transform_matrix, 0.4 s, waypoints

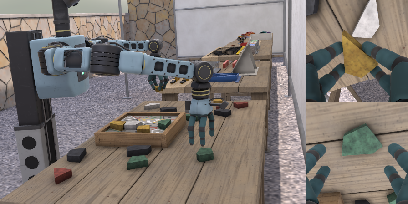R 569 -325 73, -1 1 -100, -39 -92 0, 84, tips 19 -50 131, 19 50 131, -19 50 131, -19 -50 131. L 407 462 113, 0 1 -100, -76 65 1, 22, tips 19 14 131, 19 -24 131, -19 -23 131, -19 25 131. Base. Camera 476 -1552 464, -5 98 -21, 100 4 -7
right matrix: 0.920 -0.392 -0.011 0.569 -0.392 -0.920 0.007 -0.325 -0.013 -0.002 -1.000 0.073; gripper: 0.084; thumb: 0.019 -0.050 0.131; index: 0.019 0.050 0.131; middle: -0.019 0.050 0.131; ring: -0.019 -0.050 0.131
left matrix: -0.646 -0.763 0.000 0.407 -0.763 0.646 0.010 0.462 -0.008 0.006 -1.000 0.113; gripper: 0.022; thumb: 0.019 0.014 0.131; index: 0.019 -0.024 0.131; middle: -0.019 -0.023 0.131; ring: -0.019 0.025 0.131
base: 0.000 0.000 0.000

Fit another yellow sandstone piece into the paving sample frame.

right matrix: 0.917 -0.400 0.001 0.573 -0.400 -0.917 -0.001 -0.329 0.001 0.000 -1.000 0.054; gripper: 0.085; middle: -0.019 0.051 0.131; ring: -0.019 -0.051 0.131
left matrix: -0.225 -0.974 -0.006 0.391 -0.974 0.225 0.001 0.351 0.000 0.006 -1.000 0.114; gripper: 0.007; thumb: 0.019 0.010 0.129; index: 0.019 -0.015 0.128; middle: -0.019 -0.014 0.129; ring: -0.019 0.015 0.129
base: 0.000 0.000 0.001
